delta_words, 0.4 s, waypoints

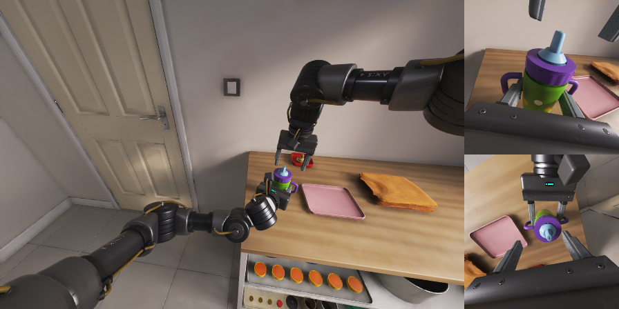R 208 336 443, 0 100 7, -94 -2 33, 80. L 193 445 452, 53 26 81, 84 0 -54, 64. Base. Camera 525, 0 55 83, 100 0 0

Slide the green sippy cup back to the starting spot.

R right 60 up 18 away 1 tipaway 21 ccw 14 tipright 1 L left 13 down 16 away 60 tipaway 1 ccw 6 close 14
